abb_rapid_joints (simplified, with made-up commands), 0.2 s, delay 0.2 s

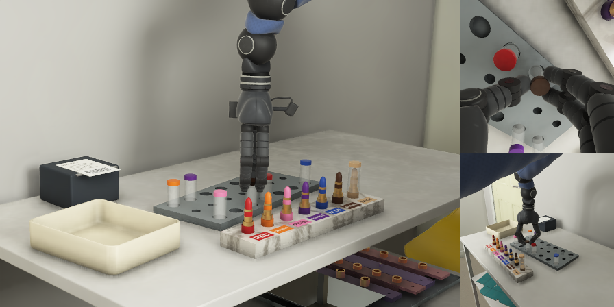R joints 115 21 -122 105 -59 18 52, 735 -29 66, -3 7 -100, -51 86 7, 14, tips 0 -19 176, 15 17 178, -15 18 178. Torso joints 571. Camera 67 1276 472, 47 -85 -24, -87 -49 2
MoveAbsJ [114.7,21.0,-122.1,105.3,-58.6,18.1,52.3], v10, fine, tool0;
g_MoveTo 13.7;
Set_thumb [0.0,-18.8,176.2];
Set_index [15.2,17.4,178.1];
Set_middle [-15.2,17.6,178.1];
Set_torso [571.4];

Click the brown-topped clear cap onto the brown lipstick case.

MoveAbsJ [117.2,21.6,-121.9,106.8,-59.0,19.9,53.0], v150, fine, tool0;
g_MoveTo 0.0;
Set_thumb [0.0,-11.7,174.1];
Set_index [15.2,11.5,175.7];
Set_middle [-15.2,10.5,176.0];
